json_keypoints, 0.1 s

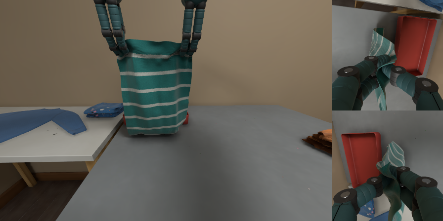R 547 -58 1123, 35 1 -94, -94 -3 -35, 0, tips 0 -4 144, 12 3 147, -12 2 148. L 536 120 1125, 34 1 -94, 94 5 34, 0, tips 0 1 144, 12 -4 148, -12 -1 146. Base. Head 0 22. Camera 201 0 1081, 93 0 -37, 0 -100 0
{"right": {"points": [505.8, -59.1, 1235.3, 556.6, -57.5, 1126.1, 537.9, -58.1, 1119.2], "thumb": [0.0, -3.8, 144.3], "index": [11.5, 2.7, 146.7], "middle": [-11.5, 2.1, 147.9]}, "left": {"points": [495.5, 118.2, 1238.3, 545.4, 120.0, 1128.7, 526.7, 119.0, 1122.0], "thumb": [0.0, 0.7, 144.4], "index": [11.5, -4.3, 147.7], "middle": [-11.5, -1.2, 146.5]}, "base": [0.0, 0.0, 0.000], "head": [-0.001, 0.383]}

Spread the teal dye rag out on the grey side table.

{"right": {"points": [483.9, -59.9, 1215.1, 532.1, -58.3, 1104.7, 513.2, -58.9, 1098.3], "thumb": [0.0, 25.6, 123.8], "index": [11.5, -23.5, 130.4], "middle": [-11.5, -25.4, 130.0]}, "left": {"points": [473.5, 117.1, 1217.1, 521.5, 119.0, 1106.8, 502.6, 117.9, 1100.3], "thumb": [0.0, -28.8, 122.6], "index": [11.5, 23.2, 131.2], "middle": [-11.5, 23.8, 130.8]}, "base": [0.0, -0.1, 0.000]}
